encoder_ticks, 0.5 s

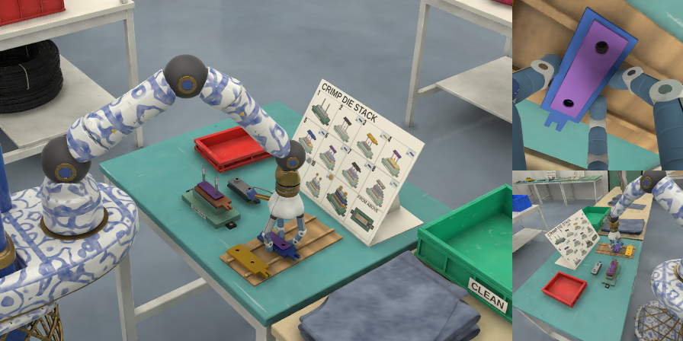R joints 27 49 -2 90 1 43 -32, 504 -247 27, -4 1 -100, 100 5 -4, 38, tips 0 -45 149, 16 9 147, -16 9 147. Torso joints 548. Base. Camera -522 -1468 1279, 51 66 -55, 80 -60 1
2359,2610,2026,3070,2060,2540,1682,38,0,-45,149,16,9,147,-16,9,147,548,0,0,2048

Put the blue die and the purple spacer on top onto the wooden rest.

2359,2616,2026,3068,2059,2536,1681,23,0,-24,145,8,-3,141,-8,-4,140,548,0,0,2048
